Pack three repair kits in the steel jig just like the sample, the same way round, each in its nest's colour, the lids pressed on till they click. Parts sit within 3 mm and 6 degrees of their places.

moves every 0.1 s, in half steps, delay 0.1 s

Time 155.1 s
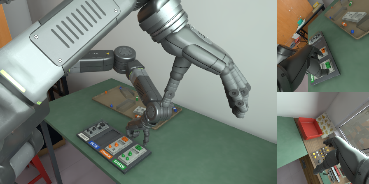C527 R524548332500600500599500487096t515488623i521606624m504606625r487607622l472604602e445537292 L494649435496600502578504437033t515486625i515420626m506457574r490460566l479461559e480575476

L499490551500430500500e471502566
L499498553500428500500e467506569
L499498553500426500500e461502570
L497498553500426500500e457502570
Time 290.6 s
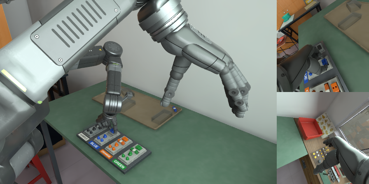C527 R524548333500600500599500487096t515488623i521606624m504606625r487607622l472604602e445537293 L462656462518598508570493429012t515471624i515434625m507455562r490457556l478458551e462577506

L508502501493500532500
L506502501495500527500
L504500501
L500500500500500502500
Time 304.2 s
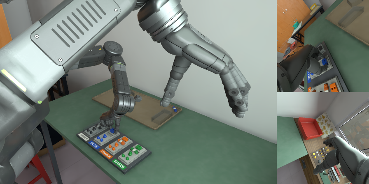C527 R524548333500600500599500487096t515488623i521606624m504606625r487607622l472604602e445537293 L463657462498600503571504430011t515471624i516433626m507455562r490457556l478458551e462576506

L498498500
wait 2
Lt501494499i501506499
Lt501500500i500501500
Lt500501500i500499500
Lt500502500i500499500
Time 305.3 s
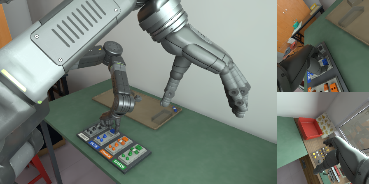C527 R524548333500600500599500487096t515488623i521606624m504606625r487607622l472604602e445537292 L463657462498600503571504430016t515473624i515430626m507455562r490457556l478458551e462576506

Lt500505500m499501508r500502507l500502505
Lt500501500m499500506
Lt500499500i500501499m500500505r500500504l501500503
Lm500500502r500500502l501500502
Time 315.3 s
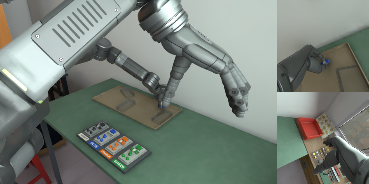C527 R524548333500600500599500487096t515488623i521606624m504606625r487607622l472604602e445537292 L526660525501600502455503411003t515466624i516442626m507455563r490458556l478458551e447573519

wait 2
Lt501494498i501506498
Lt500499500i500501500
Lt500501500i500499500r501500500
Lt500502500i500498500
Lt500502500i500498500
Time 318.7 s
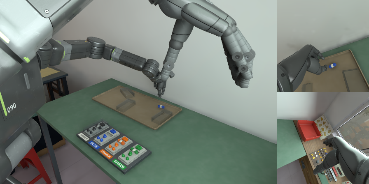C527 R523535333500600499599500487096t515488623i521606624m504606625r487607622l472604602e444526295 L526643524501600502455503411011t515472625i515434626m507457574r490460566l479461560e440573521

R500488498500500502500e500482500 Le492516491
R500496498
hold
hold
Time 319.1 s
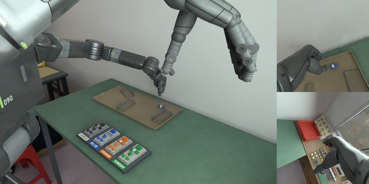C527 R524533333499600499599501487096t515488623i521606624m504606625r487607622l472604602e444522295 L526640524501600502455502411011t515472625i515434626m507457574r490460566l479461560e438574519

L498494498
Lt500499500i500501500
L498496498502504500500t500505500i500496500
L498498498502510500500t500510500i500490500
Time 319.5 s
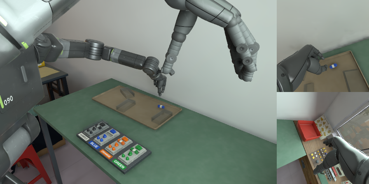C527 R524532333499600499599501487096t515488623i521606624m504606625r487607622l472604602e444522295 L526640524501600502455503411011t515471625i515435626m507457574r490460566l479461560e438574520

L498500498500524500500t500515500i500485500
L498500498500538500500i500489499
L498502498500552500500
L498502498500562500500
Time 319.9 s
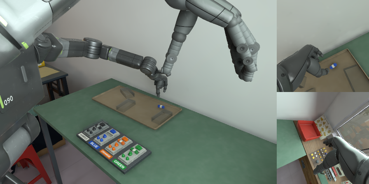C527 R524532333499600499599501487096t515488623i521606624m504606625r487607622l472604602e444522295 L526640524502600503439503421032t514486625i515420625m507456574r490460566l479461560e435573522

L498502498500570500500
L498502498500572500500
L496504499498570500500
L496504499498568500500
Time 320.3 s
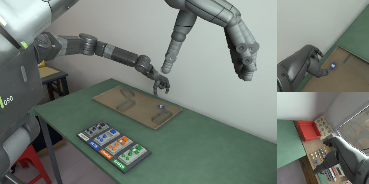C527 R524532333499600499599501487096t515488623i521606624m504606625r487607622l472604602e444522295 L526642524502600502409502458034t514487625i515420625m507456574r490460566l479461560e429569526

L498502500500566500500
L500502500500562498500
L500502500500558498500
L498504498500556500500
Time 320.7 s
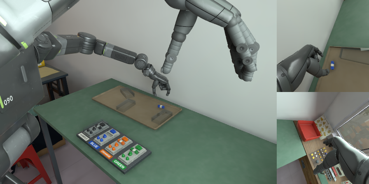C527 R524532333499600499599501487096t515488623i521606624m504606625r487607622l472604602e444522295 L526643524502600501400502501034t514487625i515419625m507456574r490460566l479461560e427568527

L497504496500558500500
L497518496500554500500
L500532498500546498500
L498542498500530498500
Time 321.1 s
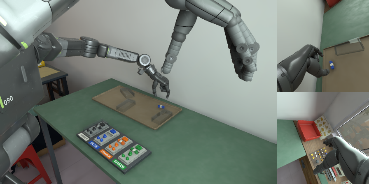C527 R524532333499600499599501487096t515488623i521606624m504606625r487607622l472604602e444522295 L526646524502600500407502538034t514487625i515419625m507456574r490460566l479461560e430572524

L498540498500514500500
L497528496
L497516496
hold
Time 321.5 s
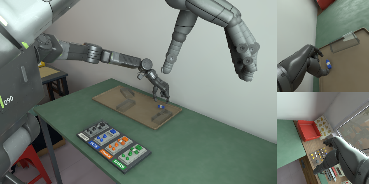C527 R524532333499600499599501487096t515488623i521606624m504606625r487607622l472604602e444522295 L526654524502600499412502547034t514487625i515419625m507456574r490460566l479461560e434579520

hold
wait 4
L498500498
L498510498500502498500
L500522498
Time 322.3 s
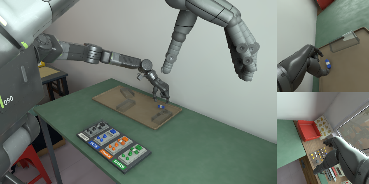C527 R524532333499600499599501487096t515488623i521606624m504606625r487607622l472604602e444522295 L526654524502600499411502546034t514487625i515419625m507456574r490460566l479461560e435579520

L500528498
L500524498
L498514498
hold
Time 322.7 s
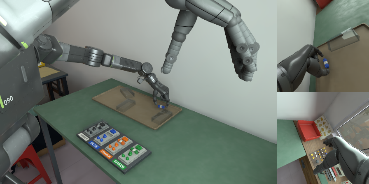C527 R524532333499600499599501487096t515488623i521606624m504606625r487607622l472604602e444522295 L526660524503600499412503547034t514487625i515419625m507456574r490460566l479461560e436583517

hold
hold
Lt501493500i500506501
Li500511501
Lt500494500i500507500
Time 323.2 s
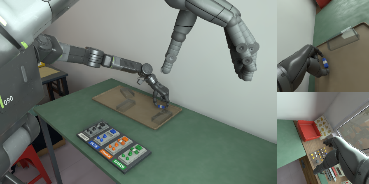C527 R524532333499600499599501487096t515488623i521606624m504606625r487607622l472604602e444522295 L526661524503600499412503547032t515485625i515421625m507456574r490460566l479461560e437584517

Lt500495500i500506500
Lt500497499i500505499
Lt501493498i501510498m500500499r500500498l500500499
Lt501489498i502514497m500500497r500500497l501500497
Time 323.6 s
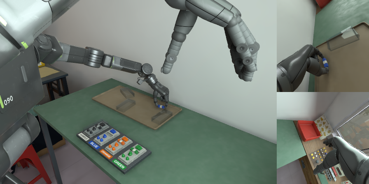C527 R524532333499600499599501487096t515488623i521606624m504606625r487607622l472604602e444522295 L526661524503600499412503547024t515481625i515427626m507456574r490460566l479461560e437583517

Lt501487498r500500497
L498490498m500500497r500500497l501499497
L498476498m500500497r500500497
L493452495m500500497r500500497l500500498
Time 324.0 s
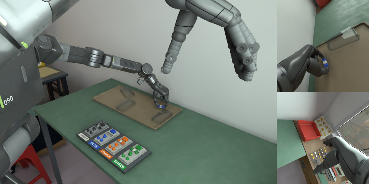C527 R524532333499600499599501487096t515488623i521606624m504606625r487607622l472604602e444522295 L526660524503600499412503547023t515481624i515429626m507456571r490460563l479461556e436583517

L483426485498502500500m500500497r500500497l500500498
L461424464496506501500e449436545
L432446437494508501500m500500497r500499497l500499498
L410474414492510501500
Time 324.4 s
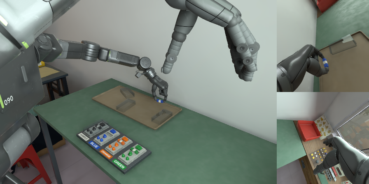C527 R524532333499600499599501487096t515488623i521606624m504606625r487607622l472604602e444522295 L523649521503600498413503549023t515481624i515429626m507456567r490460559l479460554e430575524

L402490403490512502500m500500497l500499498
L402496403488512502500
L402498405488512502500m500499498r500499499l500499499
L402500405488512502500
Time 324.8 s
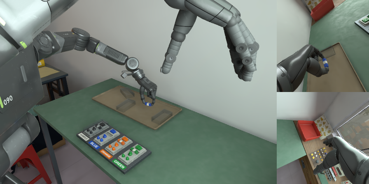C527 R524532333499600499599501487096t515488623i521606624m504606625r487607622l472604602e444522295 L504645503502600492416505555023t515481624i515429626m507456564r490459557l478459552e417562531

L404498405490512504500
L402498405490512504500r499498499
L404498405490512504500
L402500405490512504500
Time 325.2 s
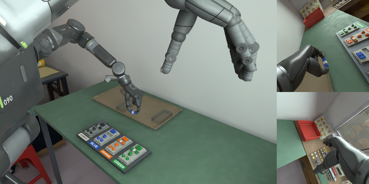C527 R524532333499600499599501487096t515488623i521606624m504606625r487607622l472604602e444522295 L485645484499599486421508561024t515481624i515429626m507455562r490458556l478458551e412552532

L404500405490512504500
L419502419490510504500
L447504442494508501500
L469508463496504501500
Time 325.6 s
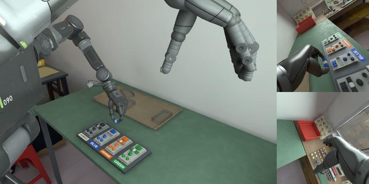C527 R524532333499600499599501487096t515488623i521606624m504606625r487607622l472604602e444522295 L466646466495598480426510566024t515481624i515429626m507455562r490457556l478458551e411549532

L475510472496504503500
L475510474
Re500500498 L480516477
L485528484500502500500
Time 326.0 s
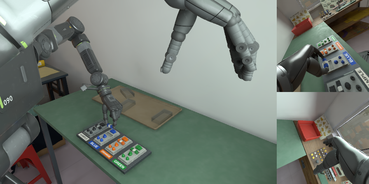C527 R524532333500600499599500487096t515488623i521606624m504606625r487607622l472604602e444522295 L460648460494597477428512568024t515481624i515429626m507455562r490457556l478458551e412551532

L494526491
L495526495
L500510498
L500502498
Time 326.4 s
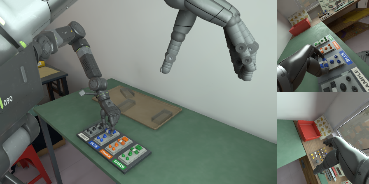C527 R524532333499600499599501487096t515488623i521606624m504606625r487607622l472604602e444522295 L458653458494597476429512569024t515481624i515429626m507455562r490457556l478458551e412556532

L500498498502498500500
hold
hold
hold
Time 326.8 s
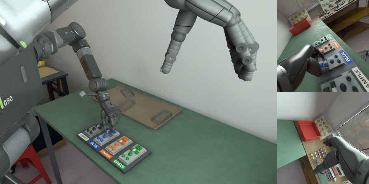C527 R524532333499600499599501487096t515488623i521606624m504606625r487607622l472604602e444522295 L459654458494597477428512569024t515481624i515429626m507455562r490457556l478458551e412557532

hold
hold
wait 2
L500500498
hold
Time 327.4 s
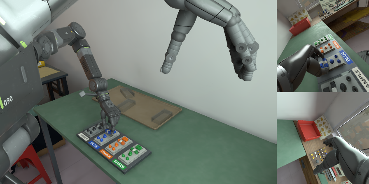C527 R524532333499600499599501487096t515488623i521606624m504606625r487607622l472604602e444522295 L459654458494597477428512569024t515481624i515429626m507455562r490457556l478458551e412557532

hold
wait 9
Lt502487498
hold
hold
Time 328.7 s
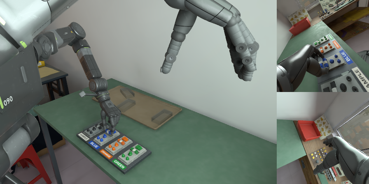C527 R524532333499600499599501487096t515488623i521606624m504606625r487607622l472604602e444522295 L459654458494597477428512569024t516481624i515429626m507455562r490457556l478458551e412557532

hold
Re500500502 Le492506501
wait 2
Re498500500 Le476518502
Le466528504
Le450540503
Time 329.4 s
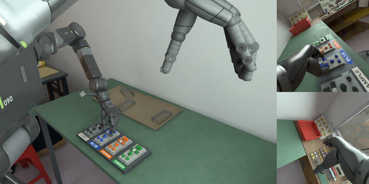C527 R524532333499600499599501487096t515488623i521606624m504606625r487607622l472604602e444522295 L459654458494597477428512569023t516481624i515429626m507455562r490457556l478458551e412557532

Le431552502
Le415558499
Le405568492
Le418566486
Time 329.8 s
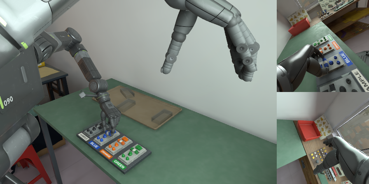C527 R524532333499600499599501487096t515488623i521606624m504606625r487607622l472604602e444522295 L459655457493597477428512569023t516481624i515429626m507455562r490457556l478458551e403566532

Le435568479
L502500498e447562477
L504502497498498502500e471538485
L504504497496496503500e493516493
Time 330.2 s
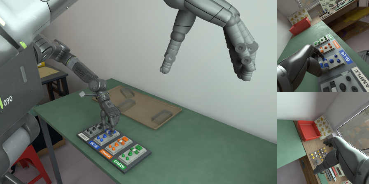C527 R524532333499600499599501487096t515488623i521606624m504606625r487607622l472604602e444522295 L458654458494597477428511568023t516481624i515429626m507455562r490457556l478458551e389579529

L502506498e502506498
L500504500e500504498
L499502504e498498500
L497502505506500499500t500488498e493504497
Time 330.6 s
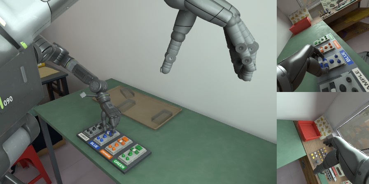C527 R524532333499600499599501487096t515488623i521606624m504606625r487607622l472604602e444522295 L459656458493597475427512567023t516481624i515429626m507455562r490457556l478458551e388581528

L495502497521502494500e484520491
L494502491532502488500
L496502489532500486500
L496502490525498490500
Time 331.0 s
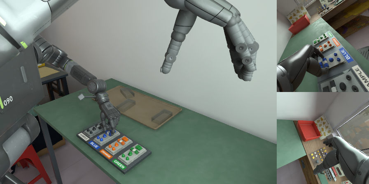C527 R524532333499600499599501487096t515488623i521606624m504606625r487607622l472604602e444522295 L458656458497599487428506569023t516480624i515429626m507455562r490457556l478458551e385585526

L499502494511498496500
L500500498500500500500
hold
hold
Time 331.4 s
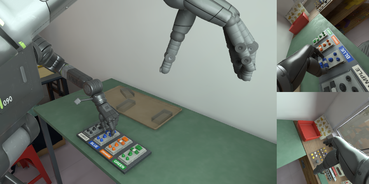C527 R524532333499600499599500487096t515488623i521606624m504606625r487607622l472604602e444522295 L458656458501600497427503568023t515481624i515429626m507455562r490457556l478458551e382590523

hold
hold
L500492500498500500500
L500486500492502503500
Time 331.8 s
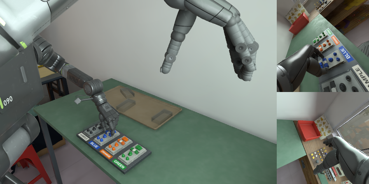C527 R524532333499600499599500487096t515488623i521606624m504606625r487607622l472604602e444522295 L458656458501600496427503569023t515481624i515429626m507455562r490457556l478458551e382589523

L502486502481502507500
L505490505471502511500
L505494505473502509500
L505498505483500505500
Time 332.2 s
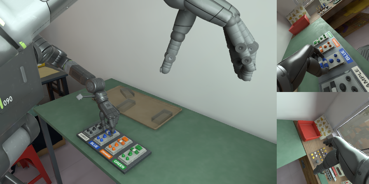C527 R524532333499600499599500487096t515488623i521606624m504606625r487607622l472604602e444522295 L458654458496599485428507569023t515481624i515429626m507455562r490457556l478458551e386582527

L502498502492500503500
L500498500
hold
hold
